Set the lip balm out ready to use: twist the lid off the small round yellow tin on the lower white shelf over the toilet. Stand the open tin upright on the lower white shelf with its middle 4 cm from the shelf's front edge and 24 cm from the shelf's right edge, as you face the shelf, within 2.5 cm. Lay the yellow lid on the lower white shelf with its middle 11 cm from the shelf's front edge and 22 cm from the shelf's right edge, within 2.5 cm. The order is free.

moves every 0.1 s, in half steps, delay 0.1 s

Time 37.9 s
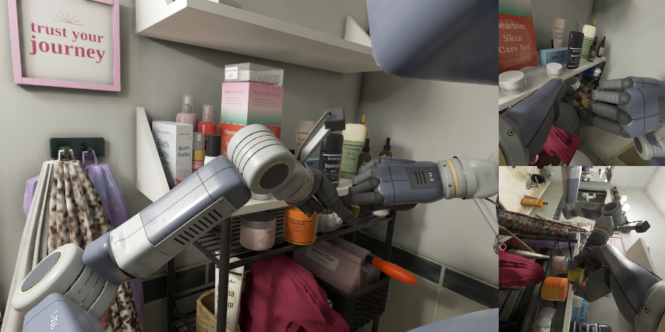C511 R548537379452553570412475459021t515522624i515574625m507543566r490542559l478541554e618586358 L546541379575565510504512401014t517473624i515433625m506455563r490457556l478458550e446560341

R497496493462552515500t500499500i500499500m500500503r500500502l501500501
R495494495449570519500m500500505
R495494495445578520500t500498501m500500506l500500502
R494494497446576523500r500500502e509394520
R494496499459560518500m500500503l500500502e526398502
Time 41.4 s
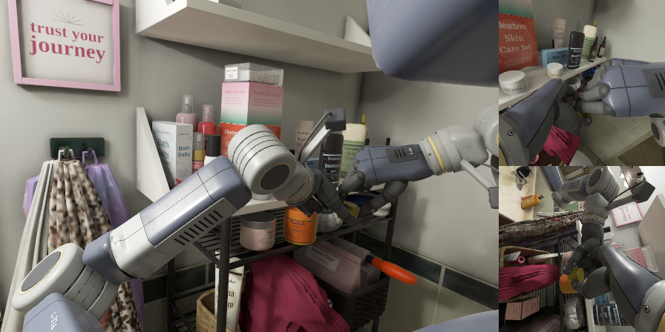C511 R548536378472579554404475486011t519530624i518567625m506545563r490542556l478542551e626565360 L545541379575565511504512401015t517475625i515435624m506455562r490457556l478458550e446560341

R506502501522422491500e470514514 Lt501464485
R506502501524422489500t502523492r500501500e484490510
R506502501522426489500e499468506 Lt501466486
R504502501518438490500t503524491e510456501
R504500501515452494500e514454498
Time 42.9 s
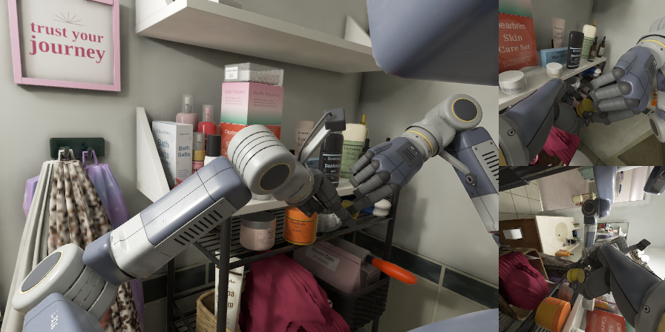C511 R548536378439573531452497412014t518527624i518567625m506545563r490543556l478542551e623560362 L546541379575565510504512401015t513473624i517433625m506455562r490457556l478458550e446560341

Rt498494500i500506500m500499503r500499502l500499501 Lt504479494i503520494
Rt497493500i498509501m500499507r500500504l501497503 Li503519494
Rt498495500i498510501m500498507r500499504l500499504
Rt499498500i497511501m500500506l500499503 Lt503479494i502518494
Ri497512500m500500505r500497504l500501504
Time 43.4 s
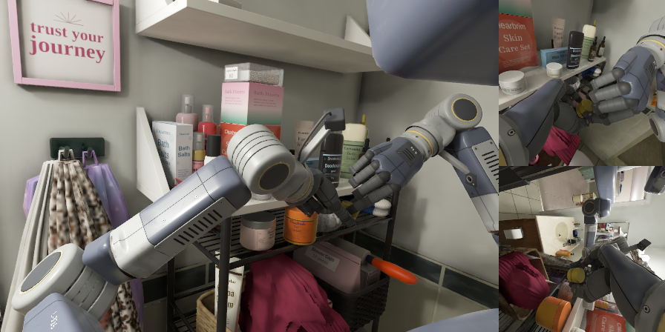C511 R548537379439573531452497412022t515519624i517570625m506543570r490542560l478540554e623560362 L545541379575565510504512401015t514474624i515433625m506455562r490457556l478458550e446560341

Ri497512500r500498504l501499504e493504503 Lt504480494i503517495
Ri497512500r500499505l501499504e476516511
Ri498512501r500500502e457526518
Rt500501500i498512501r500500501e451524519
Re455518516
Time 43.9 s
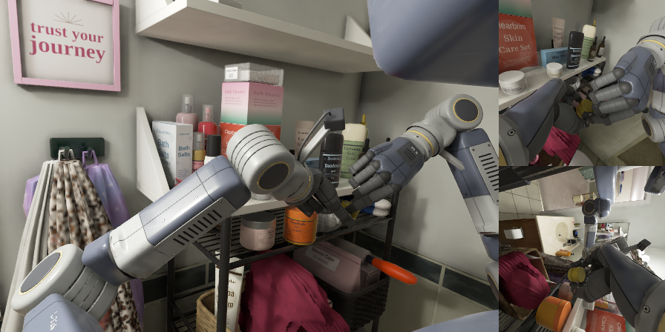C511 R548536379439573531452497412024t515519624i514574625m507543574r490540565l479539559e618563364 L545541379575565510503512401016t513475624i515433625m506455562r490457556l478458550e446560341

R497500493i499512500r500500501
R499498494500504500500
R499496494496514501500
R497496492492528503500
R495500491483550504500 Lt506479494i502516495
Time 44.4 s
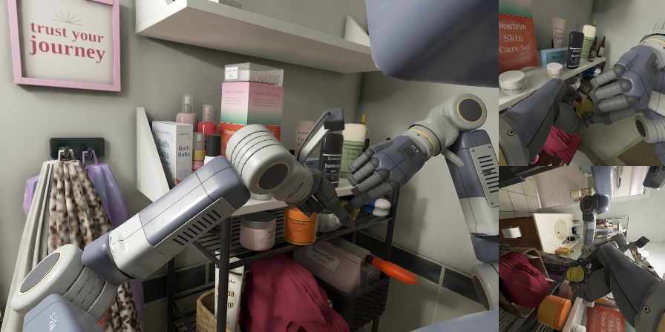C511 R549536379441574533446495416025t516520624i514578625m507543574r490540566l479539560e614565366 L545541379575565510503512401016t513475624i515433625m506455562r490457556l478458550e446560341

R493500491477572507500i500508501
R493500491470590510500i500506501
R493500493466600511500i501501500
R493498495466604511500i501496500e558454474
R490500501466604511500i499494500e546422478 Lt501480495
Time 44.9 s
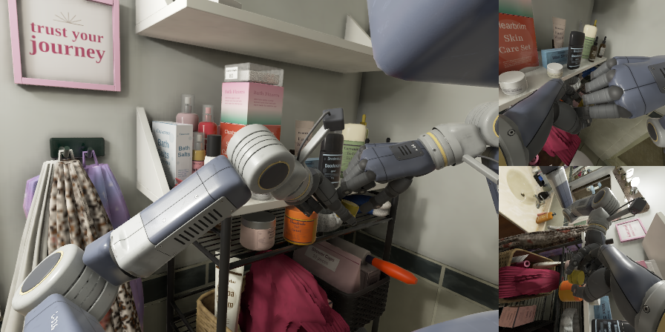C511 R548535377469582548405475481028t515520624i516584626m507543574r490540566l479539560e624566361 L545541380575565510504511401016t517474624i515433625m506454563r490457556l478458550e446560341

R490502503470594510500i499496500e522416489
R492502501477578509500t500502500i500497500e501420496
R494502499483554508500t499499500e494440497
R496502499489534505500t500504500i501493499m500500499r500500499l500500499
R500502498496516501500t500502501i500495500m500500501r500501500l501500500
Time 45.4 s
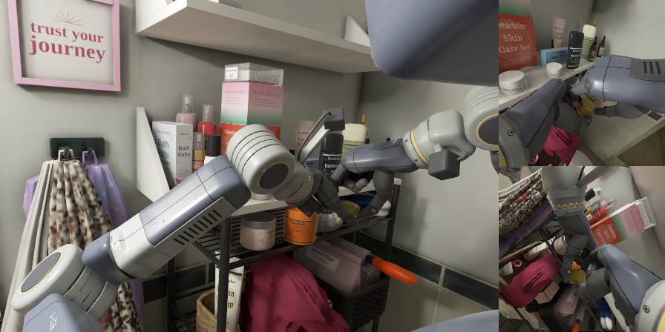C511 R547536378496591540420473553024t515521624i515575626m507543574r490540566l479539560e629546358 L545541379575565510503511401015t517473624i515432625m506455562r490457556l478458550e446560341

R501502496t500510500i500488500l501500500 Lt500481494i503518495
R501502496500500500500t500503500i500497500m500500501l500500501
Rt500510497i501490497m500500497r500500498l500500498
Rt501516495i502484494r500500497
Rt501517495i502483495m500500497r500500497l501500497
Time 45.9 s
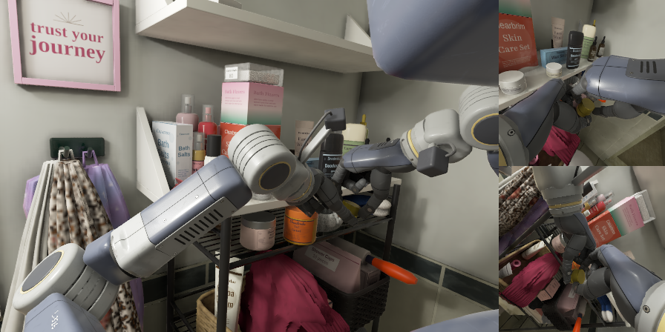C511 R547536378497592540423473557014t515526624i515568625m507543573r490540565l479539559e629544358 L546541379575565510504512401015t516473624i515432625m506455562r490457556l478458550e446560341

Rt501517495i503483495m500500497r500500497l501500497
R501502496500496500500m500500497r500500497
R501502496504484499500m500500497r500500497l500500498
R503500496508468497500t501510498i501488498m500500497r500500497l500500498
R503502494513450496500t500506499i500493499m500500497l500501498
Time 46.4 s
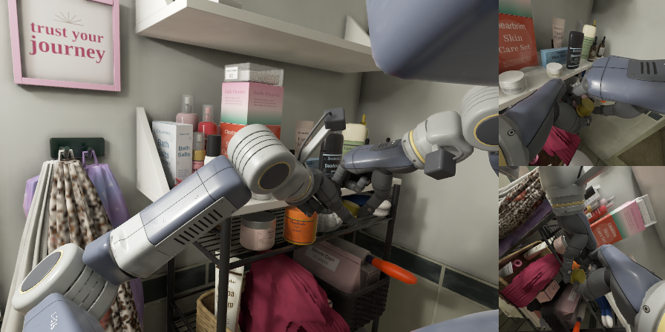C511 R547536378495591541418473550013t515527624i516567625m507543568r490540560l479539555e629546358 L546541379575565510504512401015t516473624i515432625m506455562r490457556l478458550e446560341

R505502495519434495500m500500497r500501497l500501498 Lt500481495
R507502497523420491500m500500497l500501498
R507502497526412490500i501491498m500501498
R506502499525410492500t500509498i501490498m500501498r499501499l500501499e470540514
R504502501525410492500t501511497i502488497m500501499
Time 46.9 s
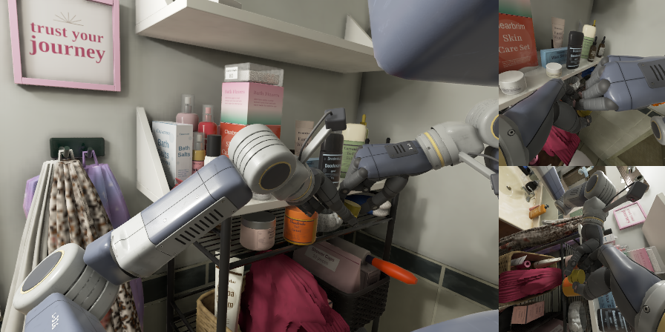C511 R548536378469584545405476479015t515526624i515568625m507544564r490541557l479541552e626563360 L546541379575565510504512401015t516473625i515432625m506455562r490457556l478458550e446560341

R504502501526412490500t501513497i502487497r500501499l500501499e476488515
R504502501523418491500t500514496i502486496r500501499e501458504 Lt499481494
R504502499519432493500t500515496i502485496e504450503
R504500499515448494500e502452502
R500498498511464495500t502516496r500501500e502460498
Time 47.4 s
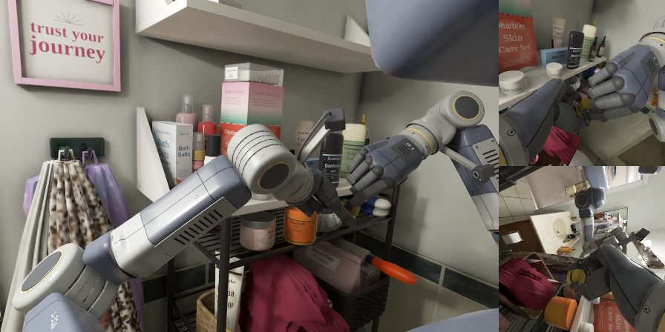C511 R548536378446579529445493417014t514527624i515567625m507545563r490542556l478542551e622559363 L546541379575565510504512401015t514473624i515432625m506455562r490457556l478458550e446560341

R500498498508476497500t503517495i503484495e505470497
R500496498504488499500t503518495i503483495e507474495
R502494498
hold
Rt502515496i501485496 Lt503481495
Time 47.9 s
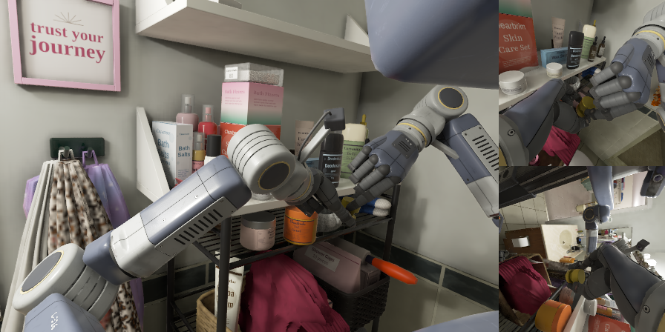C511 R549535378443579524459498409014t515527624i516566625m507545563r490543556l478542551e623551362 L546541379575565510504511401015t514473624i515432625m506455562r490457556l478458550e446560341

Rt502510498i501491498
Rt502508498i501493498
Ri501492498
hold
R499500496
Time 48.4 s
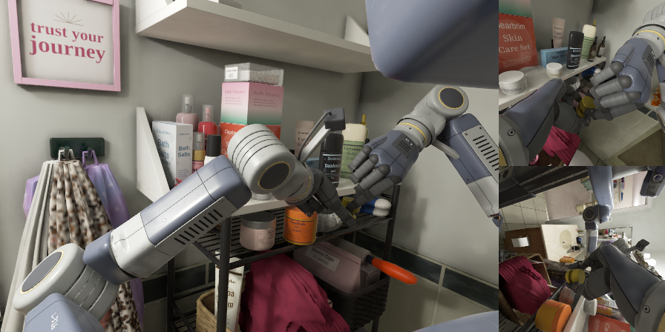C511 R549535378443579524458498409015t515526624i515567625m507545563r490543556l478542551e623551362 L546541379575565510504511401015t514473624i515432625m506455562r490457556l478458550e446560341

hold
hold
hold
R501498496t500508499i501493499
R501492494t500507499m500500501l500500501
R503486494i501494499r500499501e505484497
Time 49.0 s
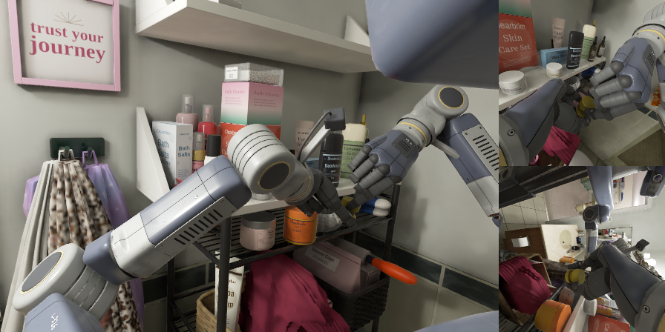C511 R548535378443579524458498409015t515526624i515567625m507545563r490543556l478542551e623551362 L546541379575565510504511401015t514473624i515432625m506455562r490457556l478458550e446560341

R505484497t501506499m500500502l501499502
R510488503498506500500r500499502
R512492514496516499500m500500502
R518494529496528499500
R524498542494538499500i500495499l500500501
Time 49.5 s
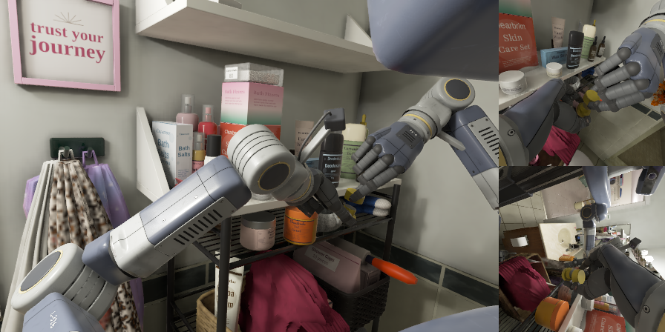C511 R550531380445579526453496412015t515526624i515567625m507545565r490542558l479541553e625548361 L546541379575565510504511401015t514473624i515432625m506455562r490457556l478458550e446560341

R529500553490546499500
R532498561488552498500r500500501e527484480
R533500563490554497500i501495499e527480478
R531502563490554497500i501494499e516488486 Lt503481494
R529504563490554497500i501495499e507496493
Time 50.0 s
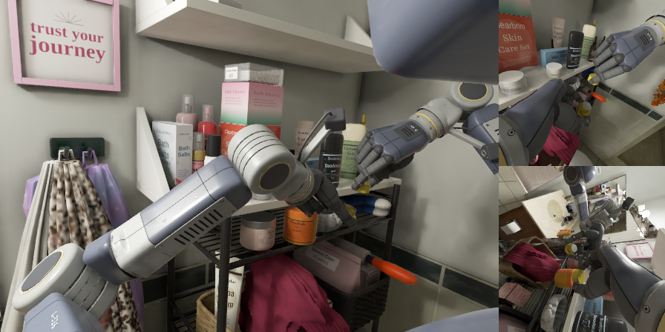C511 R559530396461583540420491441015t515526624i515567625m507545566r490542559l478541554e632545356 L546541379575565510504511401015t514473624i515432625m506455562r490457556l478458550e446560341

R531504565490556499500t501507499i501494499e500498500
R531502565490556499500t501508498i501492498r500500499l500500499e495496503
R529502565490554497500t501509498i501491498m500500499r500501498e489496506
R529504565490554497500t501510498i501490498m500500498l500501498e484490510
R526504569490552499500t501511497i501489497r499501498e478490513
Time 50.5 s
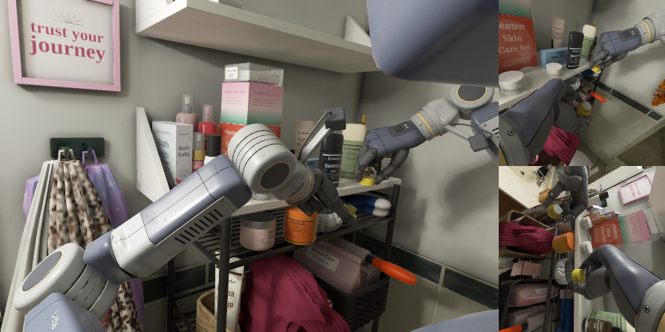C511 R569531415486589544401489491015t515526624i515567625m507545566r490542558l478541553e631543356 L546541379575565510504511401015t515473624i515432625m506455562r490457556l478458550e446560341

R513498579489542505500t502512497m500500498e456486526
R496492584489530508500e439480528
R480492582492520511500r500500499e433466529
R471494575495512509500l500500499
R465498564499510504500
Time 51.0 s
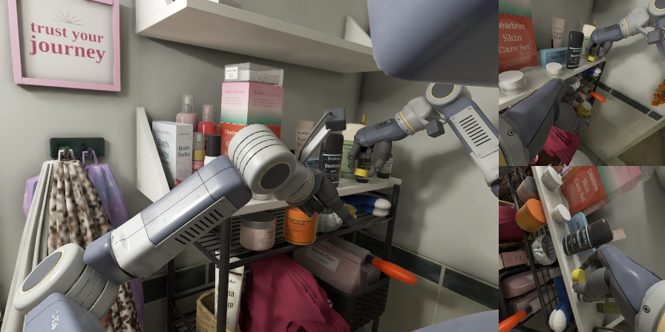C511 R572531438496593537405485527014t515526624i515567625m507545563r490543556l478542552e619538362 L546541379575565510504511401015t515473624i515432625m506455562r490457556l478458550e446560341

R458502553504512499500
R451510547507512495500
R447518543507510491500
R457526534508506489500
R468528526506502489500
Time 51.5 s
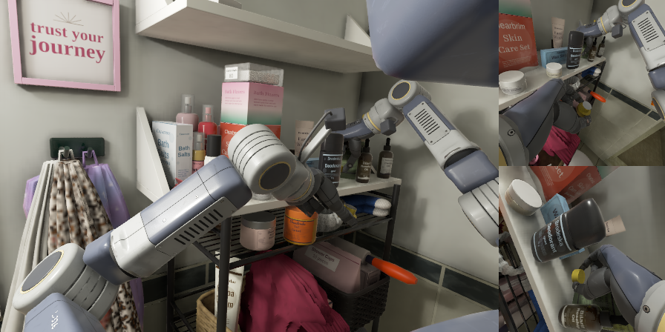C511 R561533453502592538408486538014t515526624i515567625m507545563r490543556l478542551e600531366 L546541379575565510504512401015t515473624i515432625m506455562r490457556l478458550e446560341

R482524516503500492500
R489516506503498496500
R496510499
R499504496500500498500
R501502496t501510498i502491498
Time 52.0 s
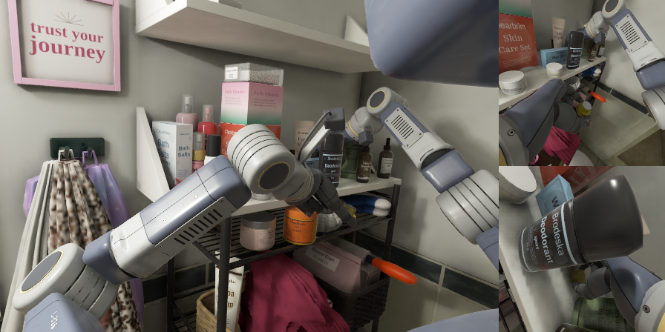C511 R556538458507591541408491538014t515527624i515567625m507545563r490543556l478542551e594531366 L546541379575565510504511401015t515473624i515432625m506455562r490457556l478458550e446560341

Rt500506499i501494499
Rt500505499i501495499m500500502r500500501l501500502
Rr500499502l501499502
R500504498t501504499i501496499
Rt500501500i500499500m500500499r500500499l500500499
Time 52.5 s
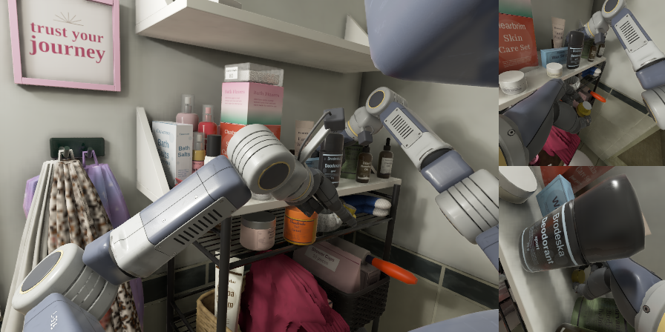C511 R556538458508591541408492538015t515526624i515567625m507545564r490542557l478541552e593531366 L545541379575565510504511401015t515473624i515432625m506455562r490457556l478458550e446560341

R501504496t500499500i500501500
Rt501498500i500502500
Rt501496500i500503500m500500499
Rt501495500i500504500
Rt501493501m500499505r500498503l501498502
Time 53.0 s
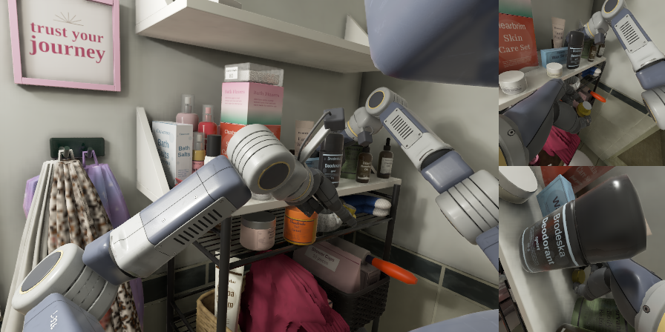C511 R556538458508591541408492538017t514525624i515570626m507545563r490542556l478541551e594531366 L545541379575565510504511401015t515473624i515432625m506455562r490457556l478458550e446560341

Rt502493501r500498506l501498505
Rt502493501m499500506r500500505l501498505
Rm499500506r500500503
Rm500500505r500500502l500500502
Rt503495500m500500502r500500502
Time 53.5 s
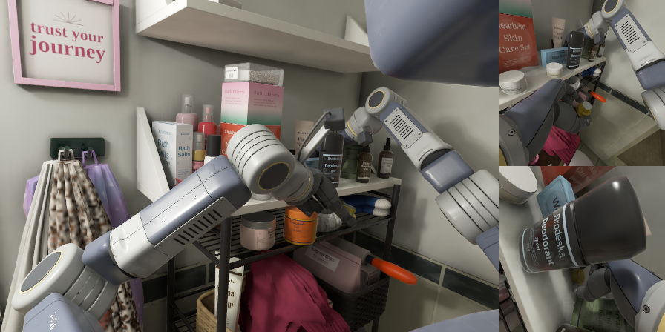C511 R556538458508591541408492538023t514520624i515574626m506544570r490541562l479539556e594531366 L545541379575565510504512401015t515473624i515432625m506455562r490457556l478458550e446560341

Rm500500502r500500502l501500502
Rr500500502l501500502
Rr500500502
hold
Rt504497501r500499501e493510503
hold
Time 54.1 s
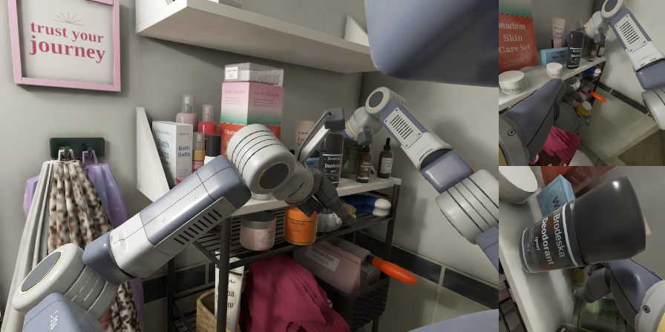C511 R556538458509591541408492538025t514519624i515574626m506543574r490541566l479539559e594531366 L545541379575565510504511401015t515473624i515432625m506455562r490457556l478458550e446560341

Re489512505
hold
Rt503498501e487512504
hold
R502502498t503499500e488504498
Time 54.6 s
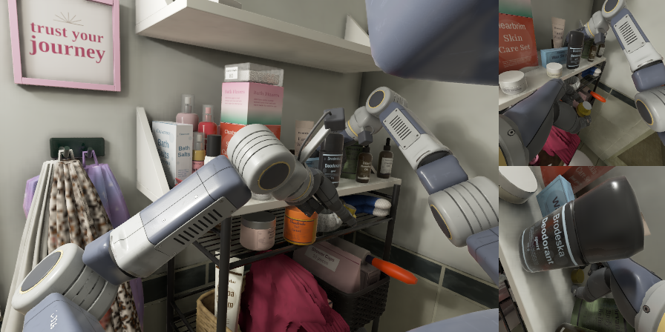C511 R556538458508591541408491538025t515518625i515574626m506543574r490540566l479539559e591533367 L545541379575565510504512401015t515473624i515432625m506455562r490457556l478458550e446560341

R503496496
R505488493500500502500
R508480489501500504500t501500500
R517480480499498506500t498502500
R526482471499496508500i500498500
